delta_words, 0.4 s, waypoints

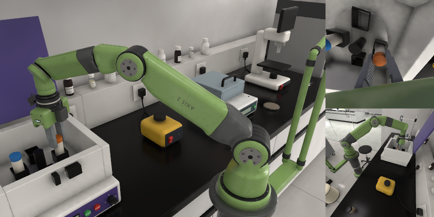R -318 487 691, 0 100 0, 30 0 95, 28. Camera 654, 0 47 88, 100 0 0

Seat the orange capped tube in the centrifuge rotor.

R down 5 tipaway 0 close 6
